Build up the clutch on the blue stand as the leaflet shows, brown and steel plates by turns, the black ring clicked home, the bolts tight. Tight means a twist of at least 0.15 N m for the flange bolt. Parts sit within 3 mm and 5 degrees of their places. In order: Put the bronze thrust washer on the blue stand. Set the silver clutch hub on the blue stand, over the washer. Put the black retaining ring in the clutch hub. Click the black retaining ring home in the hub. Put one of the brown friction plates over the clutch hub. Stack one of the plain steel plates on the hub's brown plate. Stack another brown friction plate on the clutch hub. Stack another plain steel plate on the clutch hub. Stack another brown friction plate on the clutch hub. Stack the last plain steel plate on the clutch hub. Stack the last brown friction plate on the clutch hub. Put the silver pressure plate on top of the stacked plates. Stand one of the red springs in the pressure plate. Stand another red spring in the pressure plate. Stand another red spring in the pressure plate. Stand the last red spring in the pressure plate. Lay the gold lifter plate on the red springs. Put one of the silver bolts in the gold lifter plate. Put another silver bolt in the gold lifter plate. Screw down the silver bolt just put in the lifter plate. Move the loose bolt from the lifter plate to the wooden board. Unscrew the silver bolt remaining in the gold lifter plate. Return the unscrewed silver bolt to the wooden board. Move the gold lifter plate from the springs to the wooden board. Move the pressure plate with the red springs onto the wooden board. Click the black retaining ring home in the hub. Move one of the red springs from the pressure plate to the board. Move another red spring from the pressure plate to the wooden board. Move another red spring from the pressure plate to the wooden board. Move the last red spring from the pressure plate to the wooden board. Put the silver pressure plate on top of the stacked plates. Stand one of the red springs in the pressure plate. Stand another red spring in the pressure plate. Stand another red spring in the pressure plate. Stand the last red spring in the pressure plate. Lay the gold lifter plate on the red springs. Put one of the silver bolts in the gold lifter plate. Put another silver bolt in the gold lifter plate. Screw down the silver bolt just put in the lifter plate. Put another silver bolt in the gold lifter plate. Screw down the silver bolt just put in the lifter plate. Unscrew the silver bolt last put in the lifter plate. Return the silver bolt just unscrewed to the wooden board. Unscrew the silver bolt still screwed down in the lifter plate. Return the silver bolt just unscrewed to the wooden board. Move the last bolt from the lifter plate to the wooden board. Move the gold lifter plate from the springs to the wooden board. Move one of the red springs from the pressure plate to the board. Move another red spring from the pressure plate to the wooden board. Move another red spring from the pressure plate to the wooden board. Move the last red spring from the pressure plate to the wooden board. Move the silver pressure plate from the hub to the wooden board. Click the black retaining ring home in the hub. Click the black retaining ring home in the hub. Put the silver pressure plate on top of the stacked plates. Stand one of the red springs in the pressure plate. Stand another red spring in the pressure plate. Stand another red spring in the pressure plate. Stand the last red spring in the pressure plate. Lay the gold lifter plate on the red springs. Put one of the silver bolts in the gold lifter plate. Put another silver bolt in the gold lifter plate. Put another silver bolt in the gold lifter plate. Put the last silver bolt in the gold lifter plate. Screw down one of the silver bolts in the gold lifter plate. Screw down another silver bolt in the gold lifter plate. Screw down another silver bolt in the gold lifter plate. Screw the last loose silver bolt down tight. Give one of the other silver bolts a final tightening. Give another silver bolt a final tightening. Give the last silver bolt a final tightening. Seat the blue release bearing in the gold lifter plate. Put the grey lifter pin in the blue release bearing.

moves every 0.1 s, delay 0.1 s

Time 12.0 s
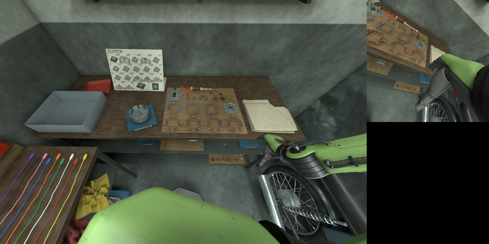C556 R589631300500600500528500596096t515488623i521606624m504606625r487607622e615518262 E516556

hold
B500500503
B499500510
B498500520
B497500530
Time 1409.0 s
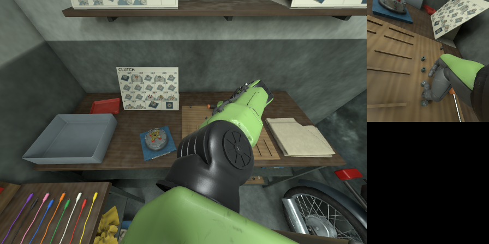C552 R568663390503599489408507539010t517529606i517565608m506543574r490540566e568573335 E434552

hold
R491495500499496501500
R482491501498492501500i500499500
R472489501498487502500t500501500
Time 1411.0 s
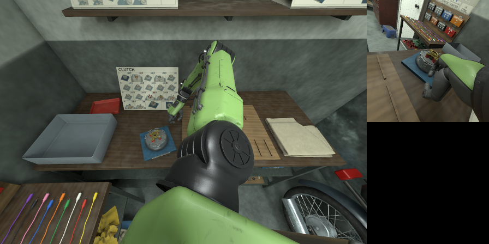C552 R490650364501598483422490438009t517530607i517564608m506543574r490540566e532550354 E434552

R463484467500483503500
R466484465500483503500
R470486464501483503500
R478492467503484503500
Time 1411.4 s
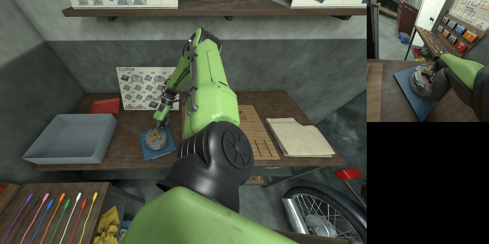C552 R474644350501599483441487420009t517530607i517564608m506543574r490540566e519542355 E434552

R486499473504487503500
R494504481504491502500
R498506489504493501500
R500505494503496501500
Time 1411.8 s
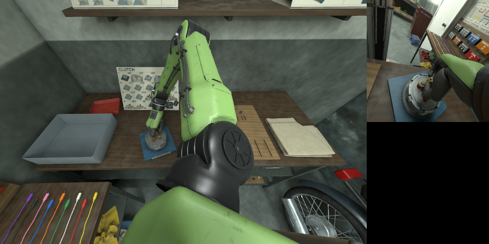C552 R469644340501599489456491410009t517530607i517564608m506543574r490540566e510537355 E434552

R500503496502498501500
R501501498
hold
hold
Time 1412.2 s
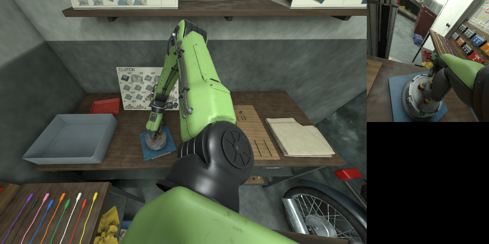C552 R468645339500600492460493409009t517530607i517564608m506543574r490540566e508537354 E434552

hold
hold
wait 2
R500504500502500500500t500501499i500498499
R500508501504499500500t501503499i501495498m500500498r500500498
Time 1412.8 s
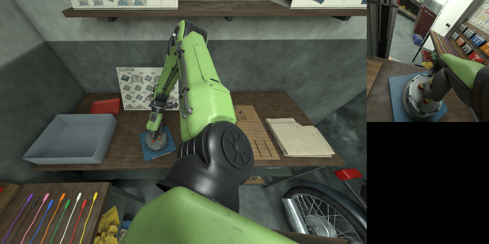C552 R468646339500600492459493409009t517530606i517564608m506543574r490540566e508537354 E434552

R500509500505499500500t500501500i500498499m500500501r500501500
R499508499504500500500i500501500
R499506499503500500500i500502501r500500501
R500504500502500500500
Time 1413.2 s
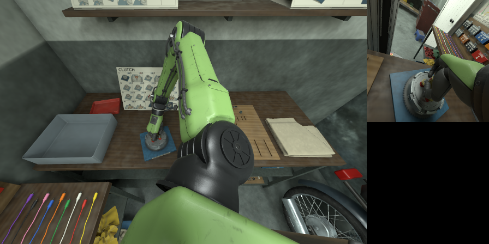C552 R469649339500600498460499408007t517531606i518563607m506543574r490541566e506537354 E434552

hold
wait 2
Rt500505500i500495500
hold
Ri500495500
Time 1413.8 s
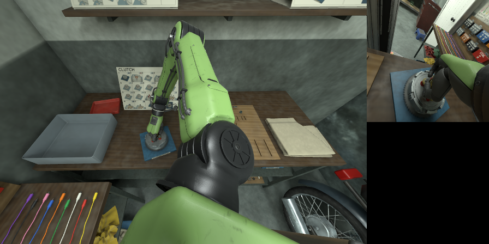C552 R469650339500600500460500408006t517532606i518563608m506543575r490540566e506537354 E434552

Ri501495500
Rt500496500i500495500
Ri500495500
Rt500500499i500498498m500500499
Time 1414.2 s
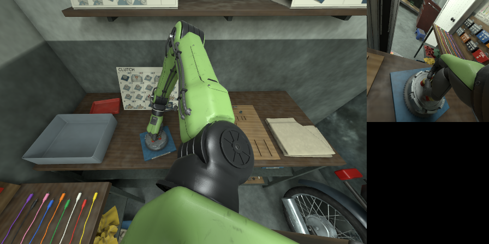C552 R469650339500600500460500408000t517535606i518557609m506543575r490540566e506537354 E434552

Rt501504498i501497497m500500497r500500497
hold
Rt501504499i501496498m500500497r500500497
R500500500i501495498m500500497r500500497
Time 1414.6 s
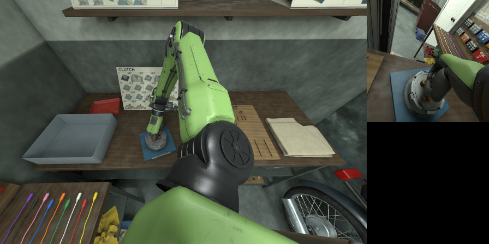C552 R469650339500600500460500408000t517535606i519556607m506543572r490540564e506537354 E434552

Rm500500497r500500497
Rm500500497r500500497
Rt500504498m500500497r500500497
Rm500500497
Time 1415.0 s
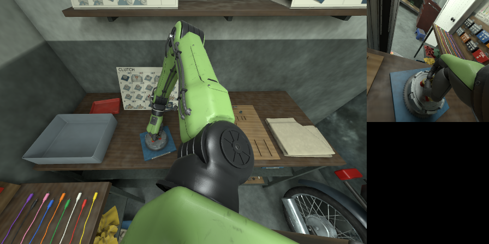C552 R468649339500600500460500408000t518535606i519556608m506543569r490540560e506537354 E434552

Rm500500497r500501497
hold
Rm500501498
Rm500501498r500501499
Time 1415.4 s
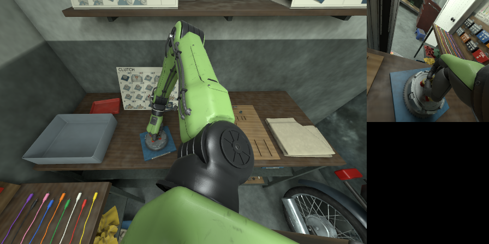C552 R468649339500600500460500408000t518535606i519556608m507543565r490541557e506537354 E434552

hold
hold
Rm500501499r499501499
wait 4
Rt500503499i500499499m500500501r500500501
Rt500498500i500504500m500500502r500499502
Ri500505500m500500503r500499503
Rt501497500
